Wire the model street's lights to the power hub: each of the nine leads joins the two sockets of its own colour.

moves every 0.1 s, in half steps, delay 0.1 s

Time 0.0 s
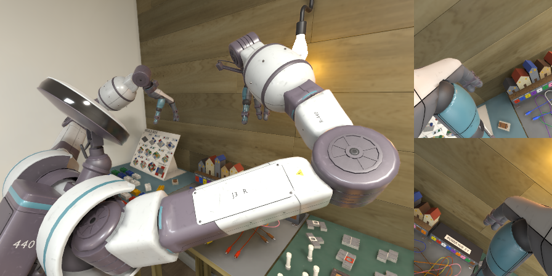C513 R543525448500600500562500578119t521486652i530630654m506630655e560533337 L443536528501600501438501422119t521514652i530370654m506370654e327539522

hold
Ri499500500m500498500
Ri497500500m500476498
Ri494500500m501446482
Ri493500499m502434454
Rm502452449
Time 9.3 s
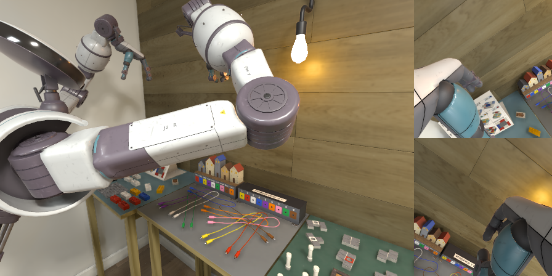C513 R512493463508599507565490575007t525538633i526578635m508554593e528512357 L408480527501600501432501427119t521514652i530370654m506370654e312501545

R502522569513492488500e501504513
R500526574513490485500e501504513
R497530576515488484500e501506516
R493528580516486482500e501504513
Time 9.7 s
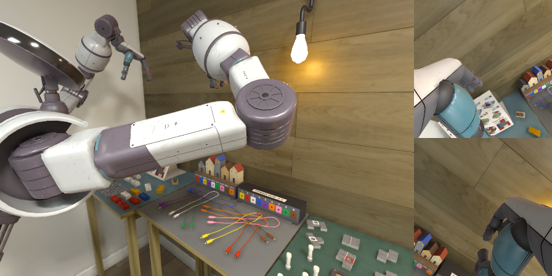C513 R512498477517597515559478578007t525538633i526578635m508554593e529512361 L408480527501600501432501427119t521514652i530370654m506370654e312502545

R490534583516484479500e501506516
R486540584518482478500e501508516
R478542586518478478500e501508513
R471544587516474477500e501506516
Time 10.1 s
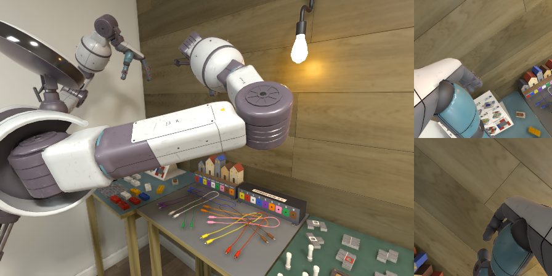C513 R510505497529591529543460581007t525538633i526578635m508554593e529513365 L408480527501600501432501427119t521514652i530370654m506370654e312501545

R462552585515470475500e502512517
R455552583517468474500e501508518
R446562580515464472500e502510517
R439564576515462472500e502508517
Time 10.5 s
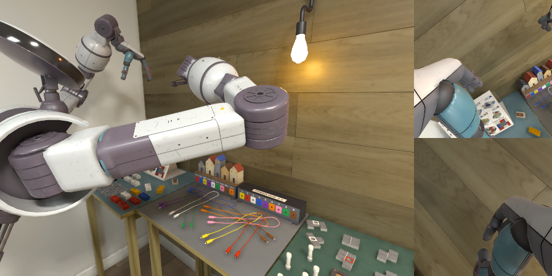C513 R503514513536583543521448583007t525538633i526578635m508554593e529514368 L408480527501600501432501427119t521514652i530370654m506370654e312501545

R437572570514458471500e501510521
R437578567513456466500e501514524 Le501502501
R438582563511454462500e500518527
R439584554510452458500e499512525
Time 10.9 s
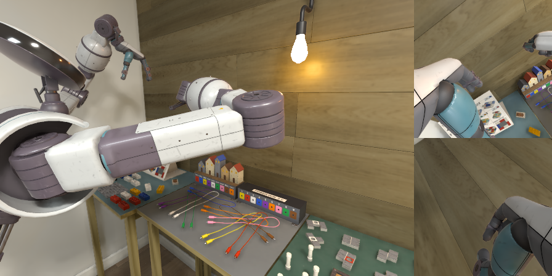C513 R490528528539570560484441579007t525538633i526578635m508554593e529516373 L408480527501600501432501427119t521514652i530370654m506370654e313502545

R443582545509452451500e501514521
R448560535513452444500e501518518
R451544527517452436500e499518520
R453532519520454430500
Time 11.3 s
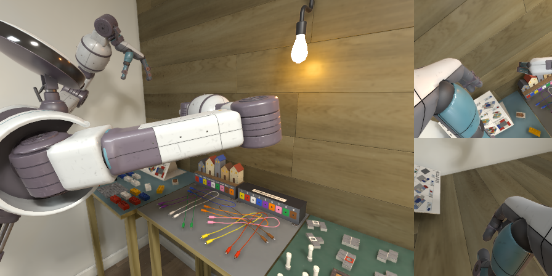C513 R479542538538550578440450562007t525538633i526578635m508554593e529518379 L408480527501600501432501427119t521514652i530370654m506370654e312501545

R451524512521454426500
R452528507520454424500
R449536501520454421500
R445542497521454420500
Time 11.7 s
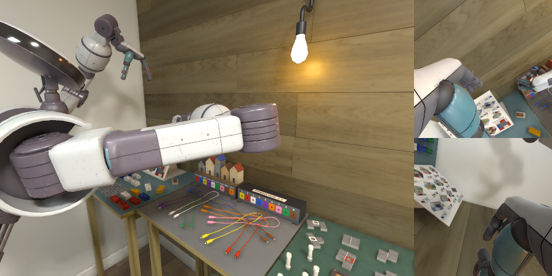C513 R468546541529519594406486532007t524538633i526578635m508554593e529522381 L408480527501600501432501427119t521514652i530370654m506370654e313502545

R441546492521454420500
R438548486521452417500
R437548482521450417500e495496521
R437550476523450416500e494492522
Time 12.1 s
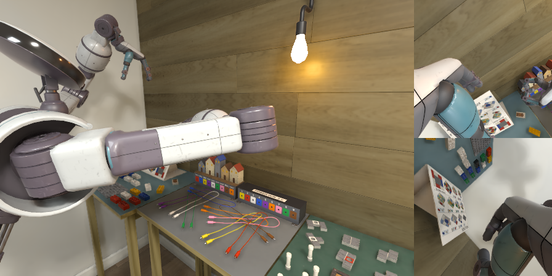C513 R454555539499494600409540502007t524538633i526578635m508554593e528524385 L408480527501600501432501427119t521514652i530370654m506370654e313502545

R443556474521450417500e494488522
R450558473521450417500e494486522
R461566473520450419500e490486528
R474568472518450420500e491482525
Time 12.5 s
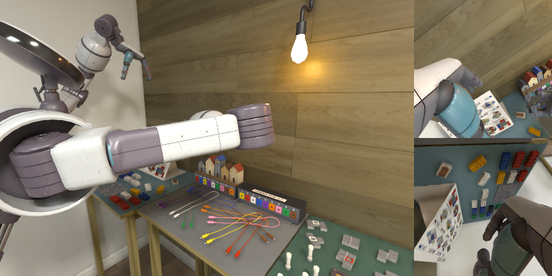C513 R440568532454492588457589486007t524538633i526578635m508554593e527523390 L408480527501600501432501427119t521514652i530370654m506370654e312502545

R485566473517452421500e492482521
R495568474514452424500e491484525
R506566478513454425500e491486525
R518562481513456428500e491484522
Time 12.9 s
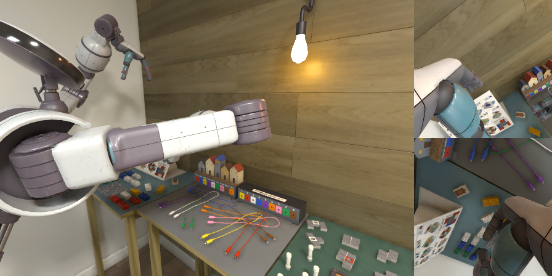C513 R438583526428516567514599492007t524538633i526578635m508554593e525520395 L408480527501600501432501427119t521514652i530370654m506370654e312501545

R525558483510458431500e491488522
R532552484507460434500e492484518
R539544489507464437500e491486519
R541540492505466438500e492488518
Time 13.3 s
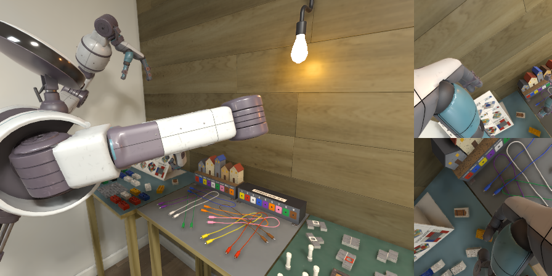C513 R443595522425544549554584507007t524538633i526578635m508554593e524519397 L408480527501600501432501427119t521514652i530370654m506370654e312501545

R543532496505468441500e491488519
R545526499505470444500e492488515
R547520500503474448500e494494514
R545514502500478450500e492494518
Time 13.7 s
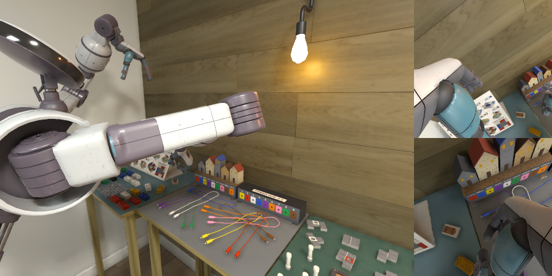C513 R453602520439571535579555526007t524538633i526578635m508554593e523517400 L408480527501600501432501427119t521514652i530370654m506370654e312501545

R542510502500480453500e494492514
R539502504502480458500e494490511
R537500504500482462500e494492511
R532502503498486466500e495500513
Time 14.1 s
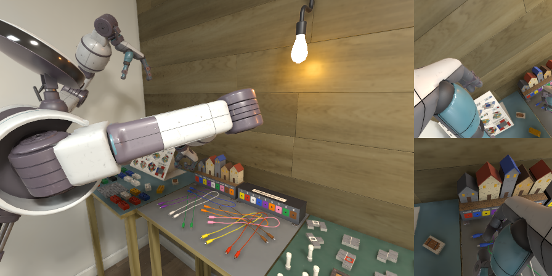C513 R464605520462589527588525540007t524538633i526578635m508554593e521515404 L408480527501600500432501427119t521514652i530370654m506370654e312502545

R532492505501488469500e496494507
R528496504500490473500e497494506
R524494505501492477500e497494506
R517498503499494482500e497500508
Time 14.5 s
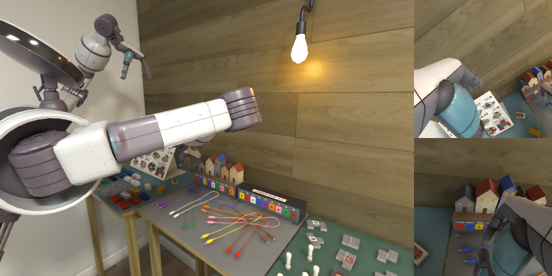C513 R471604521478595524588508547007t524538633i526578635m508554593e521514405 L408480527501600501432501427119t521514652i530370654m506370654e312501545

R514494503499494484500e497498506
R511494503500496489500
R506500500502498493500
hold
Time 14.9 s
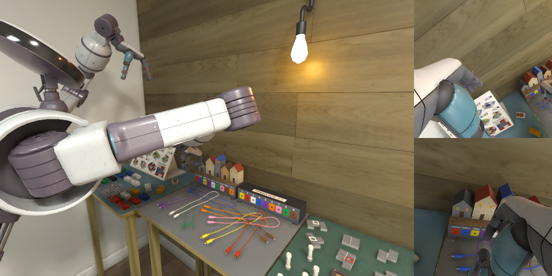C513 R474603522485596524587501550007t524538633i526578635m508554593e520514406 L408480527501600501432501427119t521514652i530370654m506370654e312501545

R500500500
hold
hold
R501508501t500499500i500501500
R501516504t500498500
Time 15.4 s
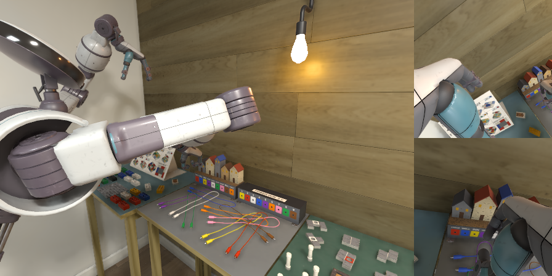C513 R474603522486596524587500550007t524538633i526578635m508554593e520514406 L408480527501600501432501427119t521514652i530370654m506370654e312501545

R500528508i500501500
R499538514
R499558520499504499500
R499576523499508499500
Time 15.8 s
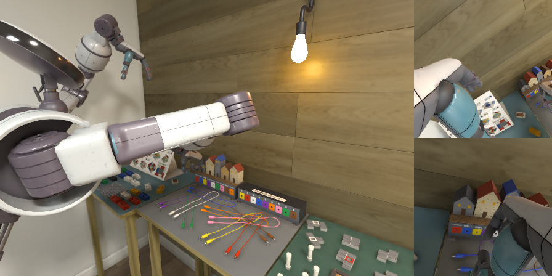C513 R474610524486596524587500550010t524537633i526579635m508554593e520517408 L408480527501600501432501427119t521514652i530370654m506370654e312501545

R498590527500512500500
R497594530500516500500e480560554
R498582527500514500500e478552550
R499562520501510499500e483540535
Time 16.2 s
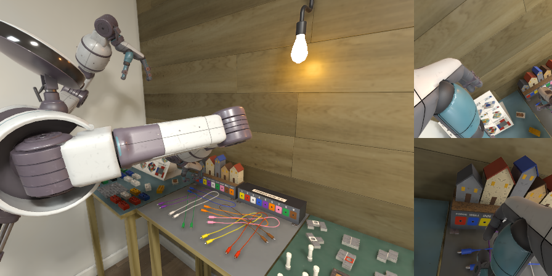C513 R473630530488596524591501541010t524537633i526579635m508554593e516531420 L408480527501600501432501427119t521514652i530370654m506370654e313502545

R501534510501506499500
hold
hold
hold
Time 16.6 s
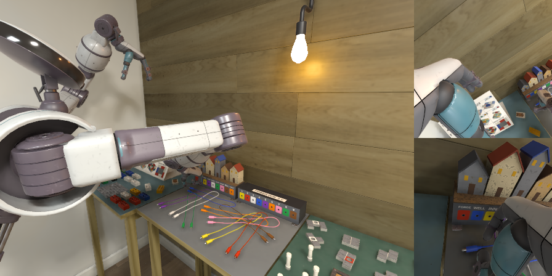C513 R474634531490596525592500538010t524537633i526579635m508554593e515534422 L408480527501600501432501427119t521514652i530370654m506370654e312501545

R499514514500496500500
R498530527500494500500
R495542524
R495538515501498501500
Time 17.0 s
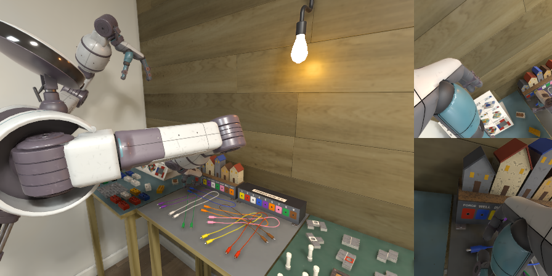C513 R473638535489596525591500541010t524537633i526579635m508554593e514536424 L408480527501600501432501427119t521514652i530370654m506370654e312501545

R497532506
R500518503
R500510500
hold
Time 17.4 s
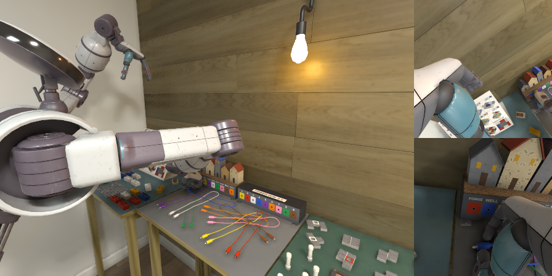C513 R473643536488596525591500541010t525537632i526579635m508554593e512540426 L408480527501600501432501427119t521514652i530370654m506370654e312501545

Rt499500501
hold
Rt499500502i499501501
Rt500502501i500498501
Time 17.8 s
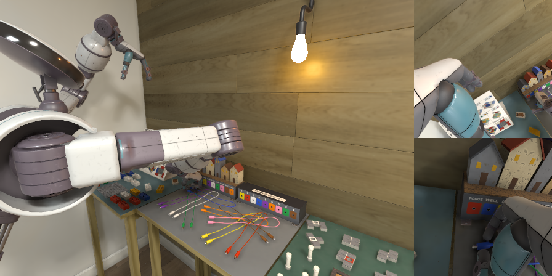C513 R473643536488596525591500541009t524537632i526579635m508554593e512540426 L408480527501600501432501427119t521514652i530370654m506370654e312501545

R500506500t500504501i501496501
R500506500
Ri500495500
Rt499502500i500495500
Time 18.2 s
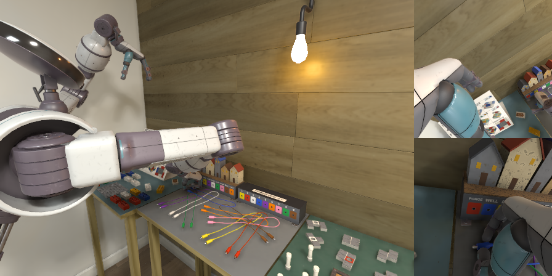C513 R473643536488596525591500541004t525540633i527576635m508554593e512540426 L408480527501600501432501427119t521514652i530370654m506370654e312501545

Ri500495500
Rt499503500i500495500
Rt500499501i500499500
Rt500501500i500498499m500500498
